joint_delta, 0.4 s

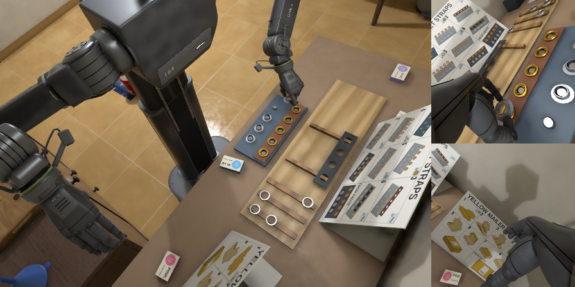R joints -67 67 95 135 88 -80 22, 329 -410 1195, 0 0 -100, 100 0 0, 81, tips 13 -10 103, 18 89 104, 3 90 105, -11 90 102, -24 88 86. L joints 18 80 -81 132 -12 -42 79, 283 252 849, 0 1 -100, -94 34 1, 18, tips 13 -18 91, 14 -59 92, 6 -38 53, -9 -35 47, -18 -35 43. Torso joints 820. Base. Camera 653 -321 1690, -46 28 -84, 72 67 -17

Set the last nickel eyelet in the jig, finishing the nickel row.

L403430481495353372636485t500493498i501508497m500500501r500500500l500500500
